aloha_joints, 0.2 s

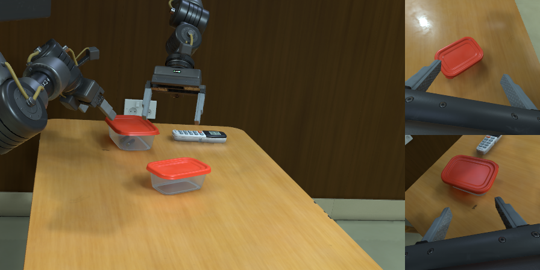R joints 38 5 -92 118 -24 -61 -118, 262 180 113, 22 73 -64, 96 -29 0, 79. L joints 80 50 -111 116 -24 -4 -116, 461 146 142, 14 -68 -72, -99 -16 -4, 110. Torso joints 738. Camera 825 -1073 474, -22 94 -28, 96 26 11
[1.395, 0.871, -1.938, 2.028, -0.427, -0.062, -2.027, 1.00, 0.660, 0.088, -1.600, 2.053, -0.425, -1.072, -2.065, 0.72, 0.738]

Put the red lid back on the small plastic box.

[1.341, 0.987, -1.938, 2.136, -0.297, -0.173, -1.969, 1.00, 0.660, 0.089, -1.601, 2.052, -0.420, -1.071, -2.069, 0.72, 0.738]
